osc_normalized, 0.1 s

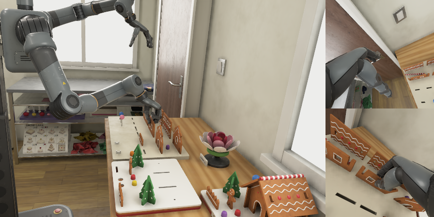R 576 -222 76, 1 0 -100, 97 -25 1, 3, tips 16 35 124, 24 55 125, 6 55 125, -13 40 67. L 606 36 429, 0 0 -100, -100 0 0, 96, tips 17 13 122, 29 -106 123, 6 -107 125, -18 -107 121. Base. Camera 28 -1312 513, 46 84 -29, 88 -46 8

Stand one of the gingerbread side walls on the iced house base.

[0.000, -0.003, 0.001, 0.000, 0.000, 0.000, 1.00, 0.003, 0.027, -0.008, 0.000, -0.013, -0.005, 0.000, -0.010, -0.005, 0.000, 0.000, -0.013, 0.000, 0.000, 0.000, 0.000, 0.000, 0.000, -1.00, 0.000, 0.000, 0.000, 0.000, 0.000, 0.000, 0.000, 0.000, 0.000, 0.000, 0.000, 0.000, 0.000, 0.000, 0.000]
